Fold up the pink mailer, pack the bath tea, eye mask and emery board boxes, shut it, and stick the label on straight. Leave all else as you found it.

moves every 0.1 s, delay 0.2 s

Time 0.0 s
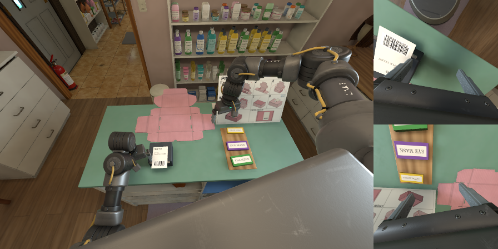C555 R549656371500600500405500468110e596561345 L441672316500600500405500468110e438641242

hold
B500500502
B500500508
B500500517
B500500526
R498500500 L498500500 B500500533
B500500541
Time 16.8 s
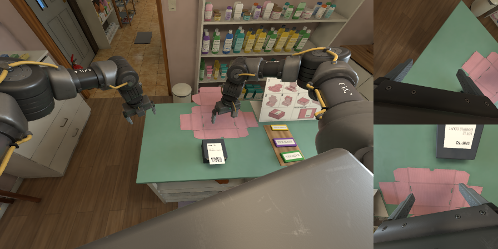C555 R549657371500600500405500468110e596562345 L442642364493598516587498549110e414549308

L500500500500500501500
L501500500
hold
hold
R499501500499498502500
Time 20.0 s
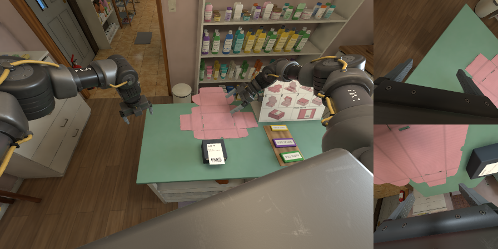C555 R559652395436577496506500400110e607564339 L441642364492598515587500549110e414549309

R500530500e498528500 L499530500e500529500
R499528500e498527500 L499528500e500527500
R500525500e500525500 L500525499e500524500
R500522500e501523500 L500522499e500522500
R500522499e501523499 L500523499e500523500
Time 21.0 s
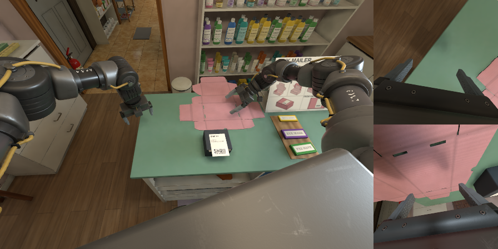C555 R559653395436577496506500400110e607566339 L441643363491598515587500549110e414550308

hold
hold
hold
hold
R502510500500501500482
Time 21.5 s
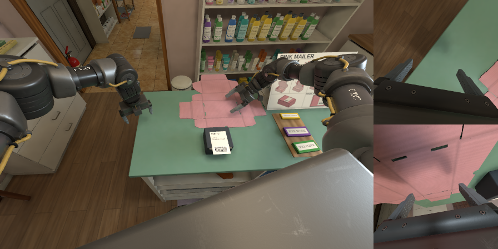C555 R559651395436577496506500400110e607564339 L441641364491598515587500549110e414549308

R503519501500501500475
R503522501
R501519501
R501516501 L500500500
R499513500
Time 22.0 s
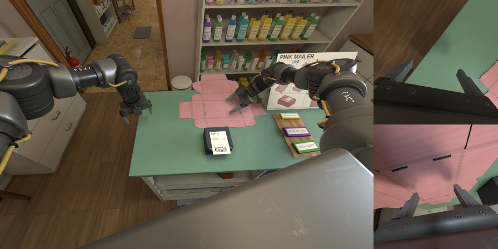C555 R560659396436576497505500400085e603570339 L441642364491598515587500549110e414549308

R494508499
R486507499500498499500
R477507500500496499500
R472507501500495500500
R469507500500495500500
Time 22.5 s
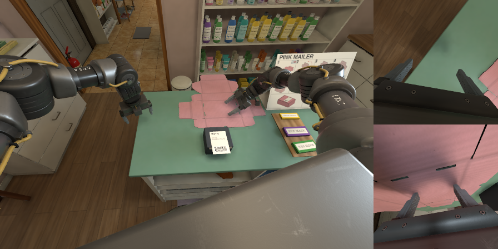C554 R556662397436577495507500400085e599572342 L441641364491598515587500549110e414549309

R466507499500494500500
R464507497500493499500
R501501502500500500500
hold
hold
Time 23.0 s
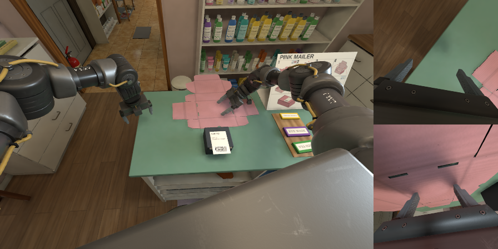C554 R549662396436576492512500401085e595572344 L441641364492598515587500549110e414549309

R501501500 L500500500
L500500500
hold
R496504498
R488506497500498499500
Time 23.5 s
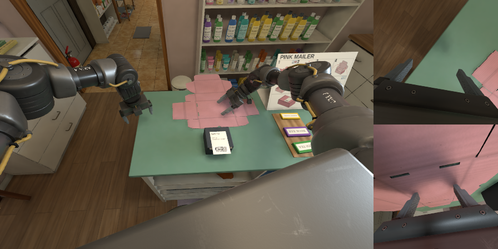C555 R549661396436576492512500401085e595572343 L441641364491598515587500549110e414549308

R476507496500496499500
R465507497500494499500 L498501501
R458508497500492499500
R456508497500492500500
R501502503500501500500
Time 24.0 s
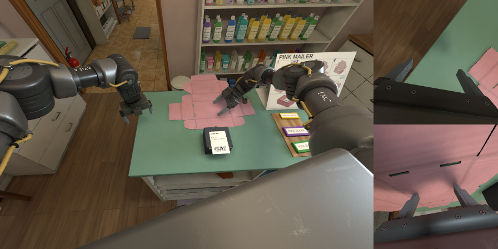C554 R538662396437577487520500402085e586573347 L441641364491598515587500549110e414549309

hold
R500502502500500500500
R500502500 L501500501
hold
hold
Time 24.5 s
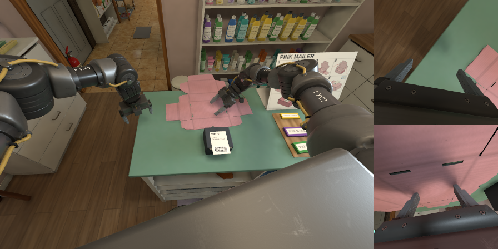C555 R538662396437577488519500402084e587572346 L441641364491598515587500549110e414549308

R488504498500498500500 L500501500
R472507496500495500500
R458508494500492499500
R499501501500500500500
hold
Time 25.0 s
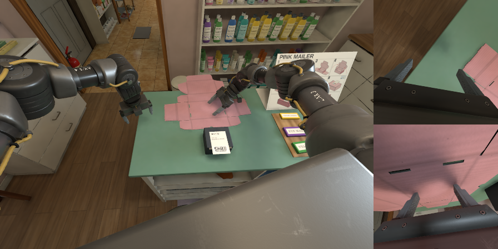C554 R534662396437577486522500402085e584573347 L441641364491598515587500549110e414549309

hold
hold
hold
R500502500 L500500501500502500500
R499503500 L500501501500503500497
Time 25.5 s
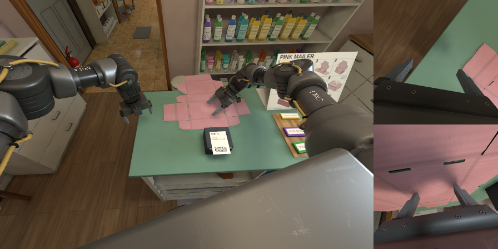C555 R534662396437576486522500403085e584573347 L441642364491598515587500549110e414549308

R492504500 L501501501500504500500
R483504500 L500501502500504500496
R476504500500499500500 L500501502500504500500
R474504500 L499502502500504500500
R472504499500498500500 L499502502500504500500
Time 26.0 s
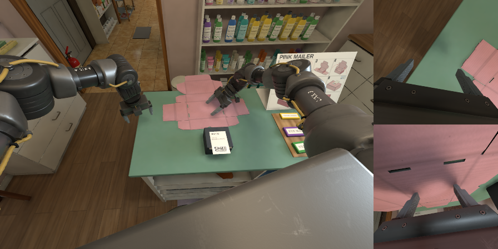C554 R530662396437576486522500402085e581573348 L441642365492598516590500543106e414549309

R472504498 L500501503500504500497
R467504499500498500500 L500500502500504500500
R466504498 L500501502500504500500
R465504497 L500501502500504500500
R500501503 L499501501500499500500
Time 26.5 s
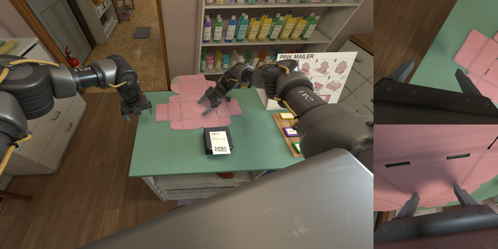C554 R516662395438576483525500403085e572574349 L442642365493598517593500536103e414549309

hold
L500500500
hold
hold
R482502498 L500501501500502500500
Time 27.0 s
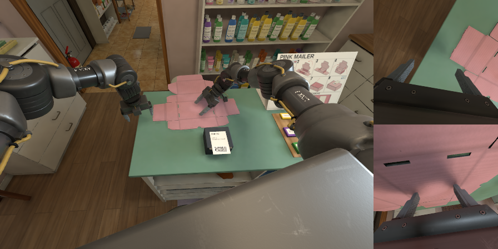C555 R516662396438576484525500403085e572574349 L442642365493598517593500537103e414549308

R463503495500499500500 L501501502499505500497
R456503494500498500500 L501502502499505500500
R499500501500500500500 L498501501500500500500
R499500501
hold
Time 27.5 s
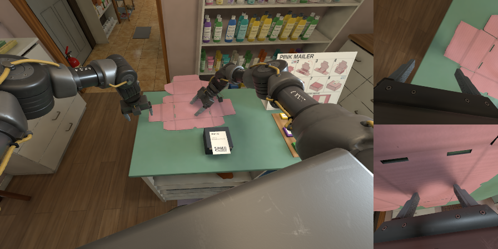C555 R509662395438576483526500403085e568575349 L442642366494598516595500533100e415549309

R500500500
hold
hold
R487501498500499500500 L501500500500501500500
R468502495500498500500 L501500500500503499500
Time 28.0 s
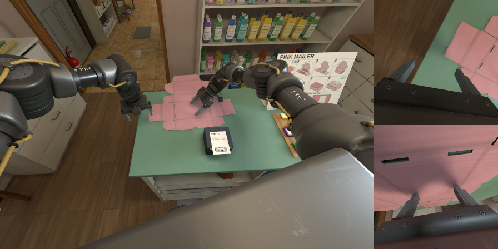C555 R509662395438576483526500403085e568575349 L442642365494598516594500533100e414549308

R456503492 L501501501500505499500
R457503492500498499500 L499501501500505500497
R462503491500498499500 L499501502500504500500
R464503491500498500500 L500501502500504500500
R466503490500498500500 L500501502500504500500
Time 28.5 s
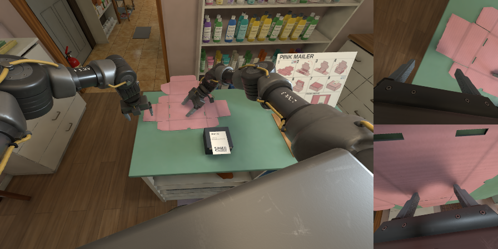C554 R493662392439577481529500404085e554576349 L442642366495598517596500527100e414549309

R466503487500498500500 L500501502500504500500
R501500502500500500500 L499500500500499500500
R500500501 L501500499500498500500
hold
hold
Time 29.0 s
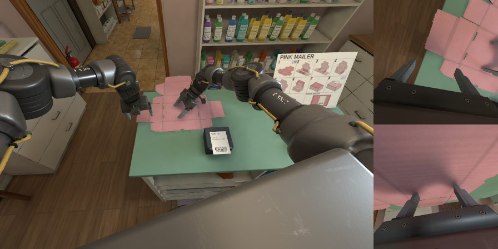C555 R485661390439576480531500405085e550577348 L442642366496598517597500524097e414549308

hold
R501502500
R500503500
R495504498
R490504496
R486504495
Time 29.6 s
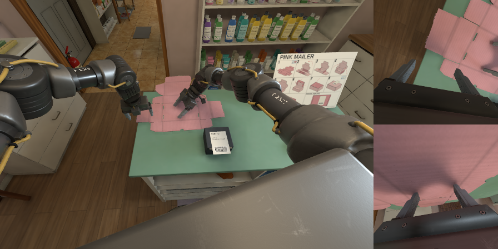C554 R484662390438576480530500405085e549577349 L442643366496598517597500524097e414549309

R485504494500499500500
R484504494
R485504494
R484504495500499500500
R484504495
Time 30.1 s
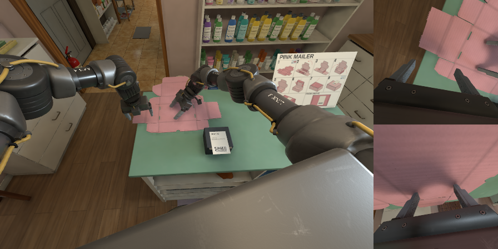C555 R478662388439576480531500405085e545577348 L442643366496598517597500524097e414549308

R485504494
R485504494
R485504494500499500500
R484504494
R484504495500499500500
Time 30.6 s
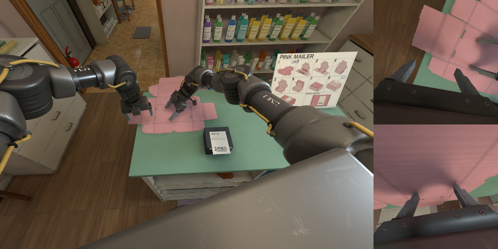C555 R470662385439576479533500406085e540578347 L442643366496598517597500524097e414549308

R485504494
R484504494
R486504495500499500500
R490504497
hold
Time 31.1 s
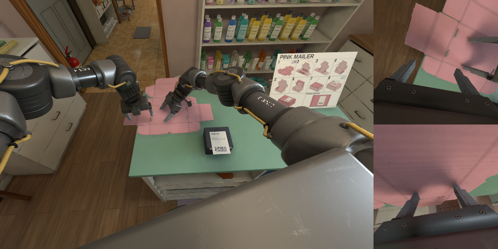C554 R463662383439576478534500406085e534579345 L442642366496598517597500524097e414549309

hold
hold
R495504495 L497501502500502500494
R491504491500499499500 L495501503500504500490
R489504489 L493501503500505500500
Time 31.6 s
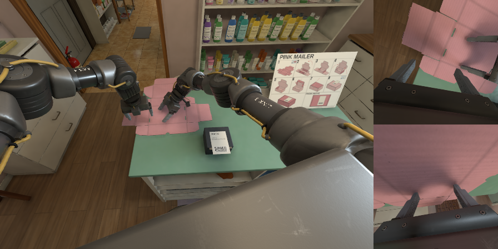C555 R463662383439576478534500406085e533579345 L442643366496598517597500523097e413549308

R488504488500499500500 L494500503500505500486
R489504487 L494500503500505500500
R491504487500499500500 L495501504500505500496
R491504487500499500500 L494501504500504500500
R491504487500498500500 L494501503500504500495
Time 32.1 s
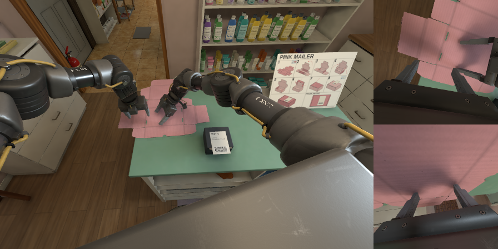C555 R458662377440576477536500407085e534578345 L439643368497598517599500514078e412548308

R490504487 L494500503500505500500
R490504486 L494500503500505500496
R491504486500499500500 L494501503500505499500
R492504487 L494501503500505500495
R492504487500498500500 L494501503500505500500
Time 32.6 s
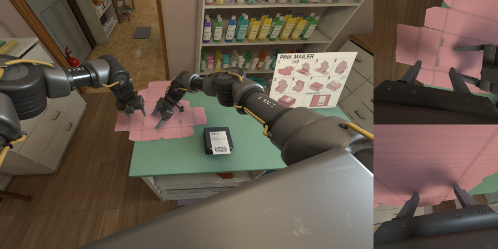C555 R454662371440576476538500407085e535579345 L436643369499598517600500506069e411548308

R492504487 L494500503500504500496
R492504486 L493501503500504500500
R493504486500499499500 L494501503500505500496
R494504487 L494501503500505500500
R495504487500499500500 L494500503500504500500
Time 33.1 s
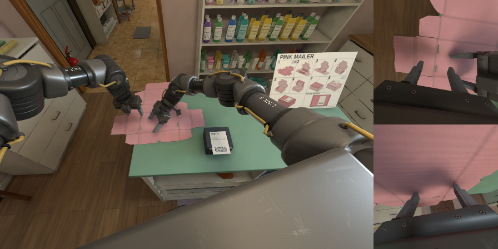C555 R451662365441576475539500408085e536579345 L433643370500598517600500497056e410548307

R497504492500499500500
L498500501500501500500
L500501500
hold
hold
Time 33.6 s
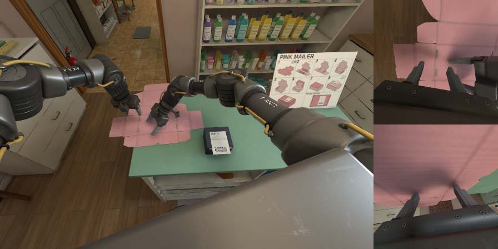C555 R450662362441576474540500408085e537579345 L432643371501598517600500493056e410548307

hold
R502488489500501500481 L499500500
R505476479500503500462e531487511 L501502500500500500494
R507476471500507500500e538492509 L509508502
R509488462500510500460 L518516504
R509496457500512500472 L522521506
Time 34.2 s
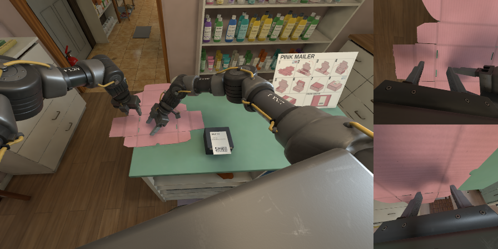C555 R452655354440577477535500406055e548577348 L434645371501598517600500493051e412549307

R508498457500513500468 L523522506500499500500
R507500455500513500500 L523522506
R505501457500511500486 L521522506
R501507474500507501500e503514494 L517520504
R497515493e497511495 L512518503
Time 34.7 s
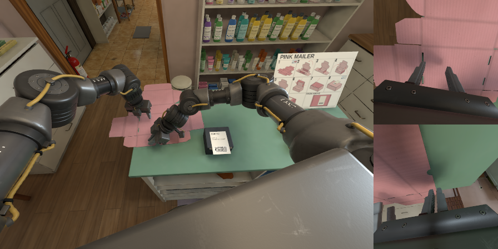C555 R456654331437577492514500401000e560585346 L445656375501599517600500494050e426560310

R496521505e495509496 L506518502
R497519509e496508496 L502516501
R499512510 L500510500
R499505510
R499501510
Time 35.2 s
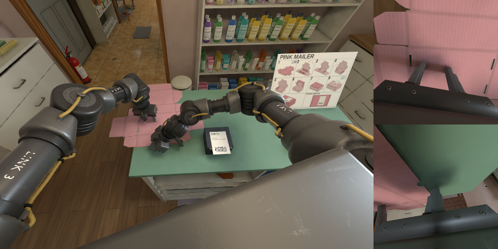C554 R455662332436577493511500401000e558590344 L448663376501598518600500494050e433567310

R498500510
R499496508
R499490508
R499486509
R498485510
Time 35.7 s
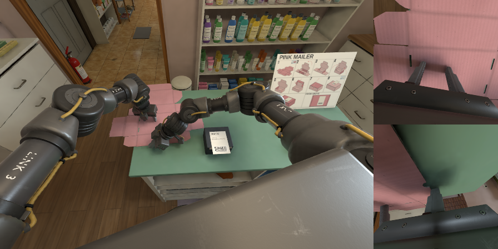C554 R454660335436577492512500401000e558589345 L448663377501598518600500494050e433567310

R498484512
R498483514501501500500
R498484516
R499486516
R504490507
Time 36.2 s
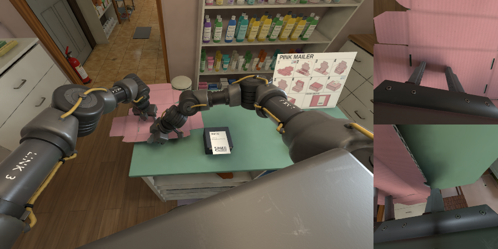C554 R454652339436577492512499401000e558583347 L448663377501598518600500494050e433567310

R511497497
R523510488504501500500
R531522484508500501500e530515493
R531528491511500501500
R526526501511500501500
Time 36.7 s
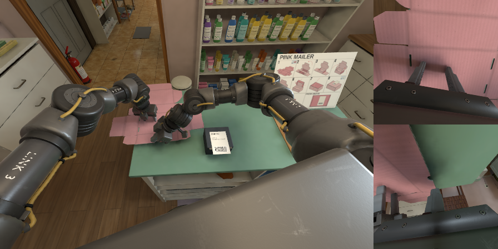C554 R462654335436577497511505401000e567585346 L448663376501598518600500494050e433567310

R514515509510500501500
R504503512510500501500
R499494511511500501500
R498488511511500502500
R498486515509500502500
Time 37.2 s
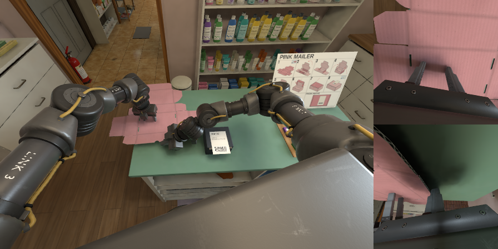C554 R469659338434574513511527404000e575590343 L448662377501598518600500494050e433567310

R497486519506500501500
R497486524503501500500
R496487528
R495489531e496484507
R496493531e495486506
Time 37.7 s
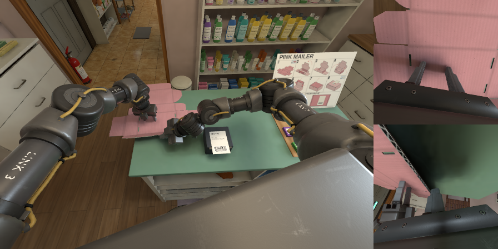C554 R468652345433572518511534407000e575585345 L448662377501598519600500494050e433567310

R496497530e495491504
R496502530e495495503 L500507497499500500500
R497508527
R498510523
R499508515
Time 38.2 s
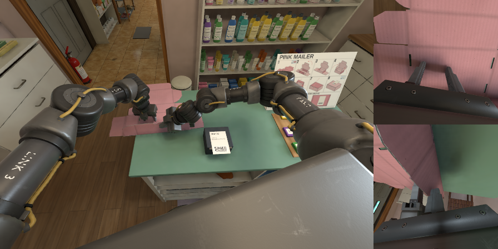C554 R466652360433572518511534407000e573581347 L448662377501598519600500494050e432567310

R500502506501501500511
R505489496503501500500
R510478489505501500524
R512475485505500500500
R512479483504500500529
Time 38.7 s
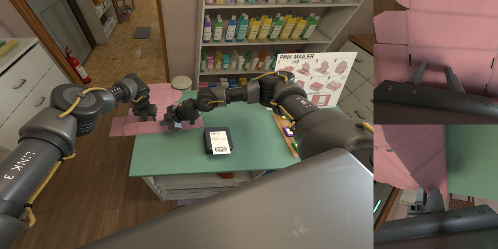C554 R469647358433571522511538408020e575581347 L448663376501598519600500494050e432567310

R511487481
R509496481
R501510486e501508497
R492520493500500500493e492514497
R485526501e485517497
